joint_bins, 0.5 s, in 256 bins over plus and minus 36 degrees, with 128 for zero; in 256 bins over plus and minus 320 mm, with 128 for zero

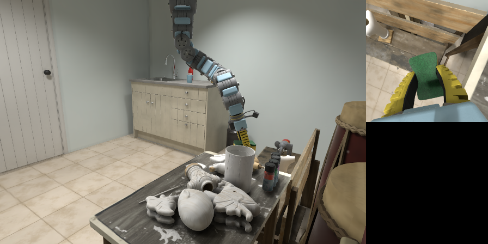R joints 92 0 -29 21 142 29 -92, 437 -347 777, 34 2 -94, 6 -100 0, 42. Torso joints 388. Base. Camera 187 -1357 1150, -5 96 -26, 100 5 2

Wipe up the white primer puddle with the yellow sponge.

154 130 130 134 132 133 152 107 128 128 128 128
